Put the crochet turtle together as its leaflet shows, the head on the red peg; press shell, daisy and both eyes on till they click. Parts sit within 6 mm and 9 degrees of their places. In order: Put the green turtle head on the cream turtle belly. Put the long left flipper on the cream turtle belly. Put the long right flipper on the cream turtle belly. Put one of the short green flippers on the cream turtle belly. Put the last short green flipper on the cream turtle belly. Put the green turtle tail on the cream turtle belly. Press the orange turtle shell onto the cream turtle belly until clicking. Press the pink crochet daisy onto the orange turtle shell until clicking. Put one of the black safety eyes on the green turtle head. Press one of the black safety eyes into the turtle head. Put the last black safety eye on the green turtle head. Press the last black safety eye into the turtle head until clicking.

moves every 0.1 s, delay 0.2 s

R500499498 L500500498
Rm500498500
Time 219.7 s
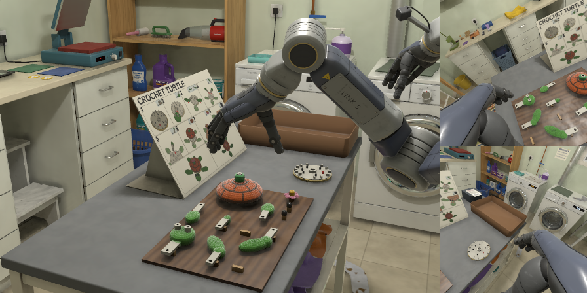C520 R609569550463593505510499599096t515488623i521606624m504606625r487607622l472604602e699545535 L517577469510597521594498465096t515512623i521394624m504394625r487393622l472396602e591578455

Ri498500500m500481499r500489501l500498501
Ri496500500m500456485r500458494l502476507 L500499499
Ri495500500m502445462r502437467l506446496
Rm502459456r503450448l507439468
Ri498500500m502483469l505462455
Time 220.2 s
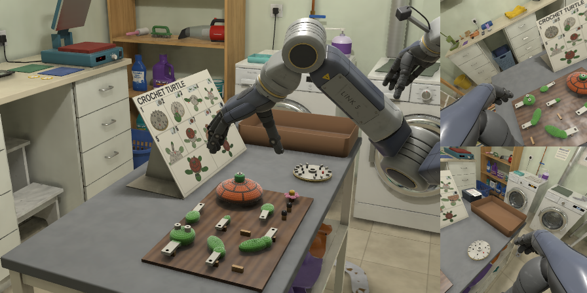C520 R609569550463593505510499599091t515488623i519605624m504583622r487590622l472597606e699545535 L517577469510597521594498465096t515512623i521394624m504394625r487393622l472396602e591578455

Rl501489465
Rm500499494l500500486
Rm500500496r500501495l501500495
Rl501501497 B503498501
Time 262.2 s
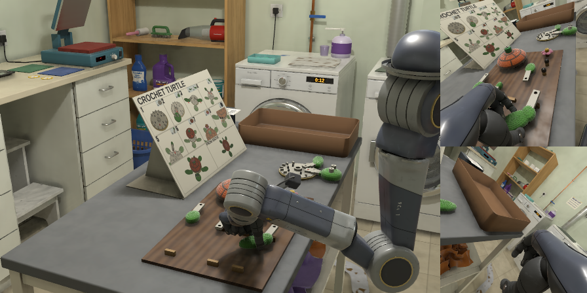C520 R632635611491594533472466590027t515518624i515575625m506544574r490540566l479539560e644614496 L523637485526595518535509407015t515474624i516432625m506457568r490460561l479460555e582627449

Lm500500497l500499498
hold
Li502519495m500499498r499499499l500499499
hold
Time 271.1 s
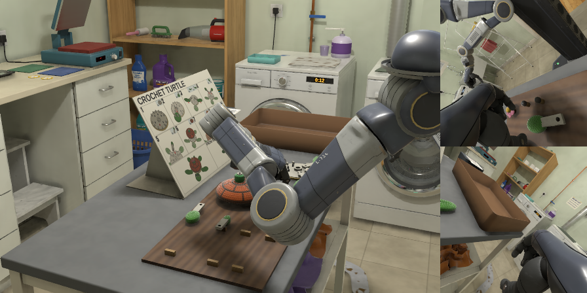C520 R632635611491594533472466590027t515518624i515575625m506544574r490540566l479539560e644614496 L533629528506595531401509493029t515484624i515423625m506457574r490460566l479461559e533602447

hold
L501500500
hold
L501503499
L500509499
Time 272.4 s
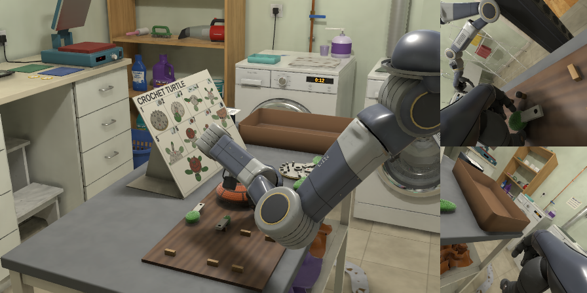C520 R632635611491594533472466590027t515518624i515575625m506544574r490540566l479539560e644614496 L533640527507595531400508499020t516478624i515429625m507457573r490460565l479461559e535605448

Lt500499500i500504499r500500501
Lt501490498i501512497m500500498r500500498l500500498
Lt501491498i501509498m500500497r500500497l501500497
L501498500m500500497r500500497
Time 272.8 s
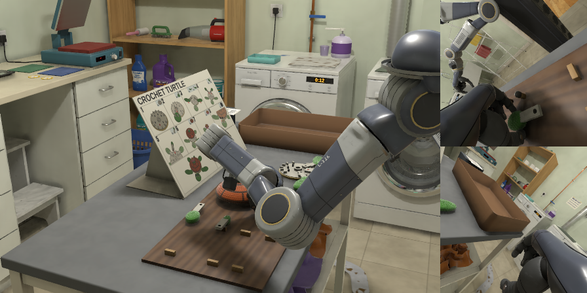C520 R632635611491594533472466590027t515518624i515575625m506544574r490540566l479539560e644614496 L533640527507595531400508499018t515477624i515430625m507457574r490460566l479461560e535605448

L501492500i501508499m500500497r500500497l501499497
L501486500t500491498m500500497r500500497
L501485500i501510498m500500497r500500497l500500498
L501487499t500490498i501511497m500500497r500500497l500500498
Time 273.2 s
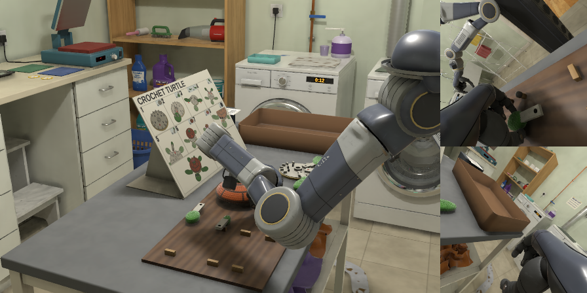C520 R632635611491594533472466590027t515518624i515575625m506544574r490540566l479539560e644614496 L533639527507595531400508498017t515476624i515431625m507457570r490460562l479461556e535604448

L501492500m500500497l500500498
L501496500t501489498m500500497r500499497l500499498
Lt501488498i502511498m500500497l500499498
Lm500499498
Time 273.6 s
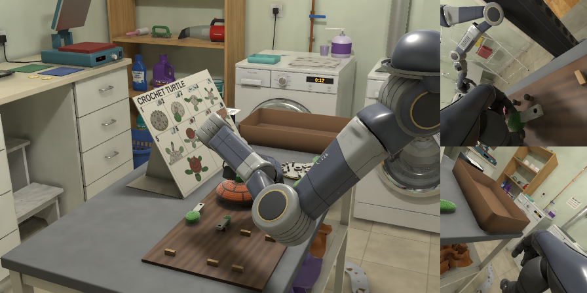C520 R632635611491594533472466590027t515518624i515575625m506544574r490540566l479539560e644614496 L533634527507595531400508499016t515476624i515432625m507457566r490460559l479460553e533603448

L502499501499499500500t501487497i502512497r499499499l500499499
L504496510499497503500i502513497m500499499l500499499e496496503
L507491522500495507500i502514496m500499499r500498499e493494509
L511488534500492509500t501487497e492494517
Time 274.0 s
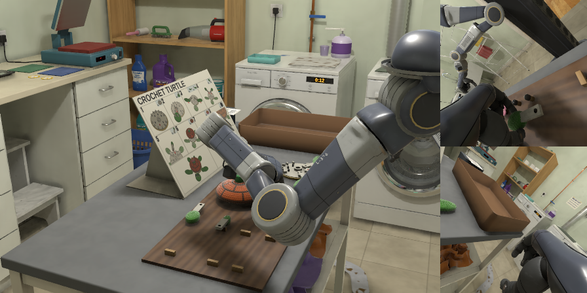C520 R632635611491594533472466590027t515518624i515575625m506544574r490540566l479539560e644614496 L533633527507595531400508498016t515475624i515432625m507456563r490459557l478459552e533603448

L514487544500489508500e492493525
L514488549501489506500t501485496i501515496e494491531
L514491550502489503500t501483495i501517495e496492533
L514495550502489500500t501481495i502519495e499493534
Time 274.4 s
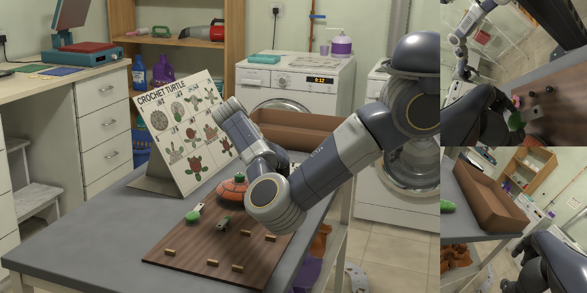C520 R632635611491594533472466590027t515518624i515575625m506544574r490540566l479539560e644614496 L536629541493595530401497486017t515475624i516432625m507455562r490457556l478458551e530600455

L513497550503490498500t501480494i503519494e502494535
L513498551503490497500e504493535
L513500551503489496500e506493535
L512500551503490496500
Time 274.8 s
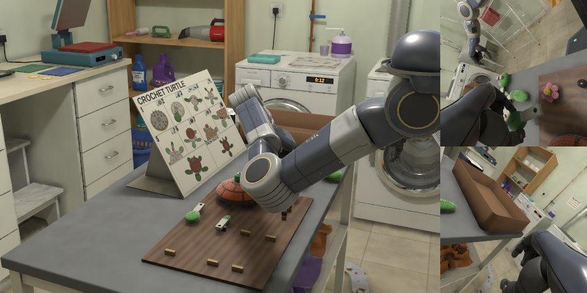C520 R632635611491594533472466590027t515518624i515575625m506544574r490540566l479539560e644614496 L541626563488595530404497471016t515475624i515432625m507455562r490457556l478458551e529596471

L512502550502490496500
L512503550502490495500
L513505550502490496500
L512510549500490498500
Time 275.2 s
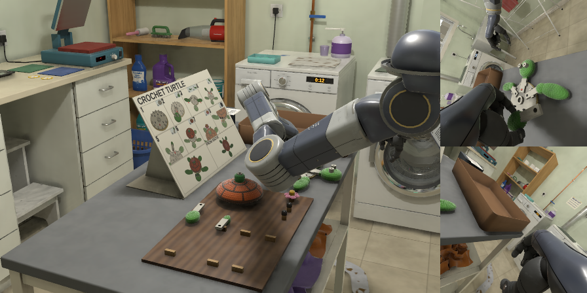C520 R632635611491594533472466590027t515518624i515575625m506544574r490540566l479539560e644614496 L546627585489595531410503457016t515475624i515432625m507455562r490457556l478458551e532592487

L511514545499490500500
L509516536499491501500
L507515526499494501500
L504515514500497501500
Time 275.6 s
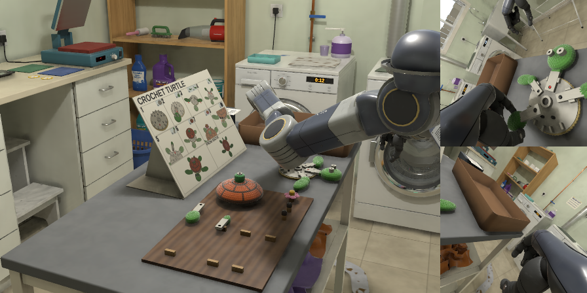C520 R632635611491594533472466590027t515518624i515575625m506544574r490540566l479539560e644614496 L551631607488595528417507444016t515475624i515432625m507455562r490457556l478458551e541587504

L501513505500498501500
L499508500
L500502499
hold
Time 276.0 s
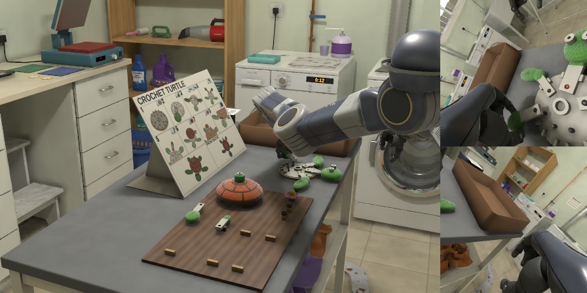C520 R632635611490594533472466590027t515518624i515575625m506544574r490540566l479539560e644614496 L553637614486596526421505439016t515475624i515432625m507455562r490457556l478458551e549584512

hold
L500503498500501499500
L499505497500502498500
L499505497
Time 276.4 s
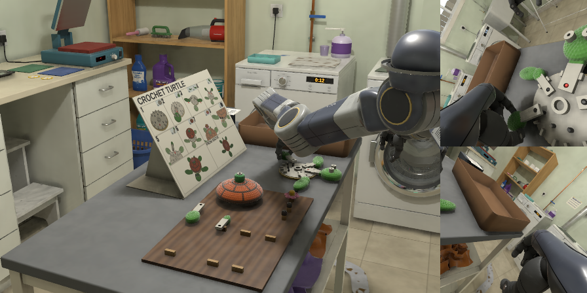C520 R632635611490594533472466590027t515518624i515575625m506544574r490540566l479539560e644614496 L553638614486595526421505439016t515475624i515432625m507455562r490457556l478458551e549584512

L500504499
L502503500
L504501500
L502501499
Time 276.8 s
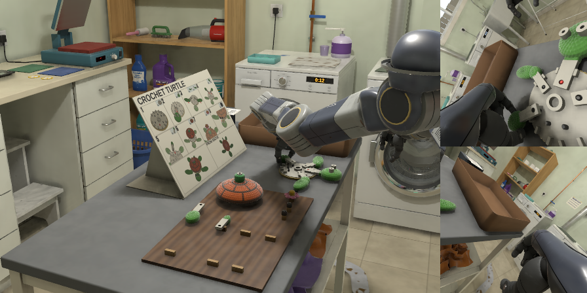C520 R632635611491594533472466590027t515518624i515575625m506544574r490540566l479539560e644614496 L553641614488596526420506440016t515475624i515432625m507455562r490457556l478458551e550585513

L500502498
L499502498
L500502499
hold
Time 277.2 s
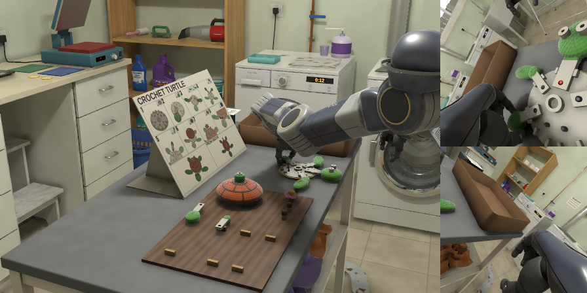C520 R632635611491594533472466590027t515518624i515575625m506544574r490540566l479539560e644614496 L553642614488596526420506440016t515475624i515432625m507455562r490457556l478458551e550585513

hold
Lt500485496i502515496
Lt500495499i501505499
Lt500501500i500499500
Lt500502500i500498500
Lt500503500i500497500
Lt500504500i500496500
Lt500505500i500495500m500501505r500500503l500502504
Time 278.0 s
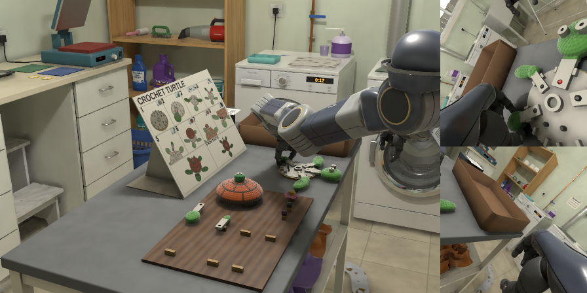C520 R632635611491594533472466590027t515518624i515575625m506544574r490540566l479539560e644614496 L553642614488596526420506440020t515477624i515430625m507455562r490457556l478458551e551585513

L500499498t500506500m500502507r500501504l500501503
Lt501505500m500502508r500502507l501502506
Lt501502500m500500506r499501504l500500503
Lm500499505r499499503l500500503
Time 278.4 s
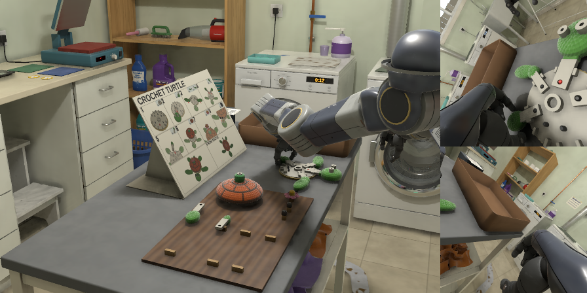C520 R632635611490594533472466590027t515518624i515575625m506544574r490540566l479539560e644614496 L553642614488596526420506440027t514483624i515425625m507457568r490458559l478460554e551585513

Lt501500501r500500502l500500502
L500498499t501499501r500500502
L500490498
L497480496500498500500t500501500i500498500r500501501l501500501e487496494
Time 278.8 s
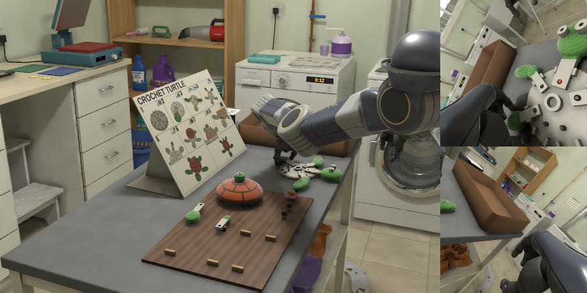C520 R632635611490594533472466590027t515518624i515575625m506544574r490540566l479539560e644614496 L553642614488596526420506440028t515484624i515425625m507456574r490459564l478460558e551585513

L487475490501493498500r500501501
L476474482503488496500
L468475475504483495500r500500501l500501501
L464477471504480495500r500500501
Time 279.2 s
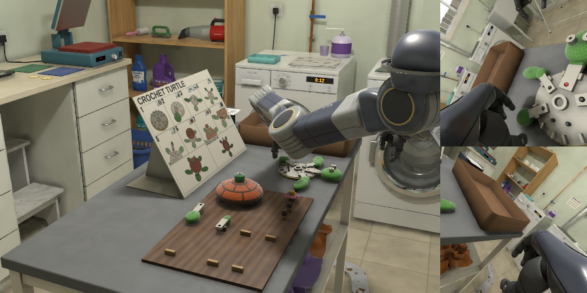C520 R632635611490594533472466590027t515518624i515575625m506544574r490540566l479539560e644614496 L549634612487596526425508435029t515484625i515423625m507456574r490459565l479460559e545585509

L463481468504478495500e477514456
L464486466504477495500e483515455
L465491464504476494500e490518455
L465495462504476494500
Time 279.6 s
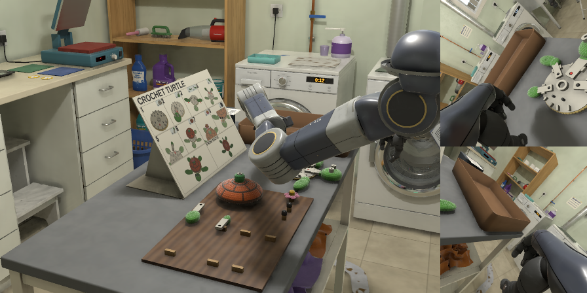C520 R632635611490594533472466590027t515518624i515575625m506544574r490540566l479539560e644614496 L533625599486595529449518416030t515484624i515423625m507456574r490460566l479461560e534591491

L466497461504475495500
L467498460504475495500
L468498459503475495500
L469499458502474495500
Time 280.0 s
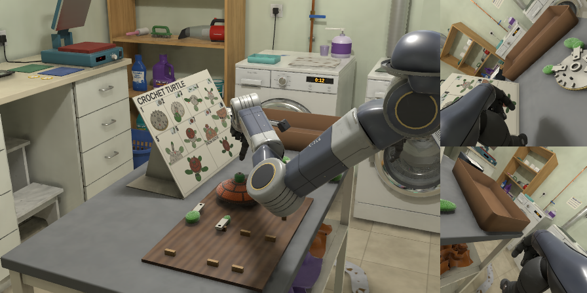C520 R632635611491594533472466590027t515518624i515575625m506544574r490540566l479539560e644614496 L518623582483594529484527405030t515484624i515423625m507456574r490460566l479461560e532600471

L472500457502473495500
L474500456502473495500e521518478
L476501455501473495500e522516481
L477502454501473495500e523516486
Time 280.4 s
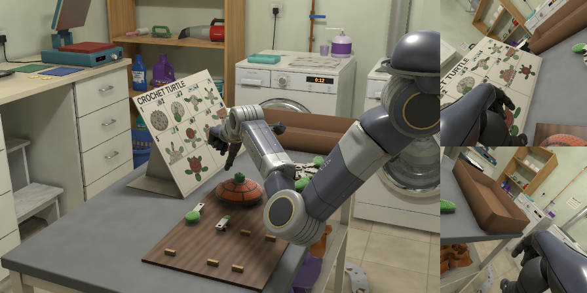C520 R632635611491594533472466590027t515518624i515575625m506544574r490540566l479539560e644614496 L505623564480594526524531408030t515484624i515423625m507456574r490460566l479461560e540610458

L478503453501472495500
L479503453500472494500
L481505453498472492500
L483507453496472490500
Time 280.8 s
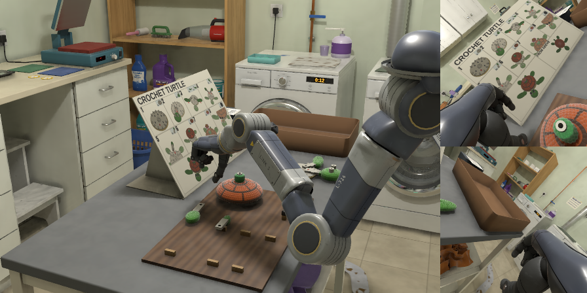C520 R632635611491594533472466590027t515518624i515575625m506544574r490540566l479539560e644614496 L495623543478595520562530427030t515484624i515423625m507456574r490460566l479461560e551618451

L487508455494473489500
L491510460494476489500
L495513474495484492500e496498499
L498515487496492495500
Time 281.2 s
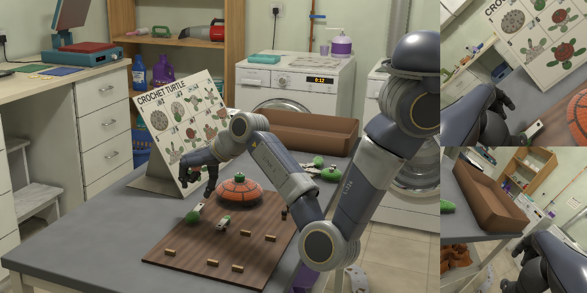C520 R632635611491594533472466590027t515518624i515575625m506544574r490540566l479539560e644614496 L488626523486599508589516458030t515484624i515423625m507456574r490460566l479461560e555620451

L500510495498497498500
L501503499
hold
hold
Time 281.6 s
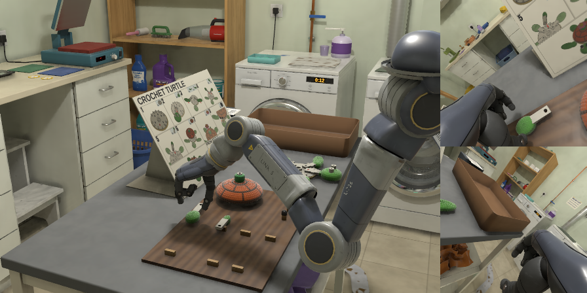C520 R632635611491594533472466590027t515518624i515575625m506544574r490540566l479539560e644614496 L487631517492600503594509468030t515484624i515423625m507456574r490460566l479461560e555620450

L501509500
L501518499t500496500i501503500
L501520499t500495500i501505500l500500499
L501516500t500497500i500503500
L501509500t500493499i500506499m500500499r500500499
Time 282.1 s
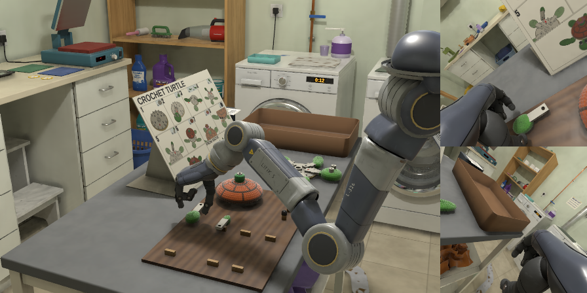C520 R632635611491594533472466590027t515518624i515575625m506544574r490540566l479539560e644614496 L487635517492600503594509468029t515484625i515423625m507456574r490460566l479461560e558621450

Lt499500500i500499500m499500500r500501500l501500500
L501499500500499500500t500501500i500499500r500501500
L501499500t500498500i500502500
Lt500495500i500504500r500499500
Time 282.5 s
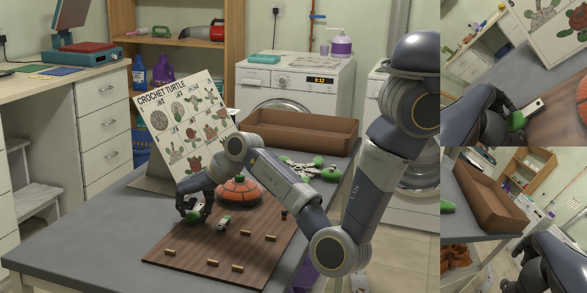C520 R632635611491594533472466590027t515518624i515575625m506544574r490540566l479539560e644614496 L487640517492600503594509468020t515478624i515429625m506456574r490460566l478461559e561622450

hold
Lt500499500i500503500
Lt500494499i500506499r500500499
Lt501487497i501513497m501500497r500500497l500500498
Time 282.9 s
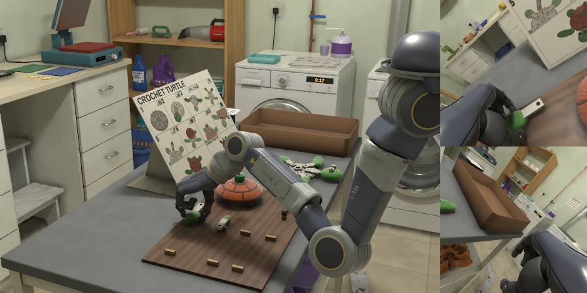C520 R632635611491594533472466590027t515518624i515575625m506544574r490540566l479539560e644614496 L487640517492600503595509468018t515476624i515429625m506456574r490460566l479461559e560622450

L501498499t502480495i502518495
L501492499m500500497r500500497l501500497
L501486500t502480495i503519495m500500497r500500497
L501484500m500500497l501499497
L501486500m500500497r500500497
